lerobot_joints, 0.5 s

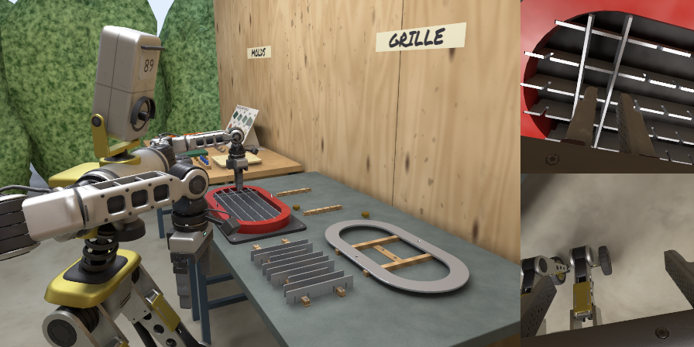R joints 139 70 -126 127 -71 90 -128, 328 -280 156, 0 0 -100, 0 -100 0, 110. L joints 98 117 -92 100 -93 96 16, 206 598 80, 0 0 -100, 53 -84 0, 21. Torso joints 343. Base. Camera 589 -948 569, -18 95 -27, 98 18 -4
{"right_j1.pos": 139.1, "right_j2.pos": 69.6, "right_j3.pos": -125.8, "right_j4.pos": 126.9, "right_j5.pos": -70.9, "right_j6.pos": 89.8, "right_j7.pos": -127.9, "right_grip.pos": 100, "left_j1.pos": 98.5, "left_j2.pos": 116.6, "left_j3.pos": -92.2, "left_j4.pos": 100.3, "left_j5.pos": -93.0, "left_j6.pos": 95.8, "left_j7.pos": 15.9, "left_grip.pos": 19, "t1.pos": 343.2, "forward.pos": 0.0, "left.pos": 0.0, "turn_left.pos": 0.0}

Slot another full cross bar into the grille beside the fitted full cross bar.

{"right_j1.pos": 138.7, "right_j2.pos": 69.8, "right_j3.pos": -126.1, "right_j4.pos": 127.2, "right_j5.pos": -71.6, "right_j6.pos": 89.2, "right_j7.pos": -127.8, "right_grip.pos": 100, "left_j1.pos": 100.4, "left_j2.pos": 108.4, "left_j3.pos": -95.2, "left_j4.pos": 115.8, "left_j5.pos": -91.0, "left_j6.pos": 95.6, "left_j7.pos": 39.8, "left_grip.pos": 19, "t1.pos": 347.9, "forward.pos": 0.0, "left.pos": 0.0, "turn_left.pos": 0.0}
